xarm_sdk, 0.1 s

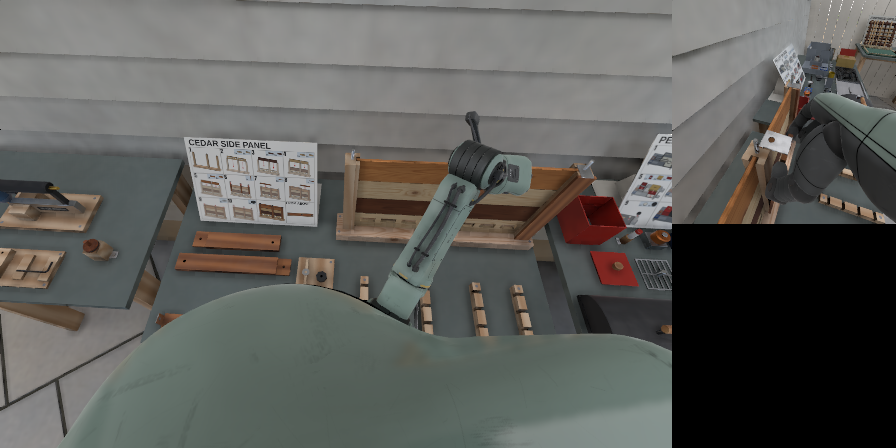R 396 -564 1073, 47 -24 -85, -46 -89 0, 25, tips 22 26 129, 22 86 131, 8 54 75, -13 51 67. Base. Head -24 60. Camera 91 -27 1688, 46 -20 -87, -40 -92 0
arm.set_servo_cartesian([396.1, -564.1, 1072.6, -179.9, -31.6, -27.4])
arm.set_gripper_position(186)
arm.move_thumb(22.4, 25.6, 129.0)
arm.move_index(22.2, 85.8, 130.8)
arm.move_middle(7.9, 54.0, 75.3)
arm.move_ring(-13.4, 51.4, 67.3)
base.move(0.0, 0.0, 0.0)
head.move(-23.7, 59.9)

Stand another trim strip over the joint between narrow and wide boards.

arm.set_servo_cartesian([402.5, -567.0, 1072.5, -179.9, -31.7, -27.4])
arm.set_gripper_position(72)
arm.move_thumb(23.2, 29.5, 126.9)
arm.move_index(22.7, 79.8, 129.2)
arm.move_middle(7.9, 53.2, 76.0)
arm.move_ring(-13.3, 50.6, 67.7)
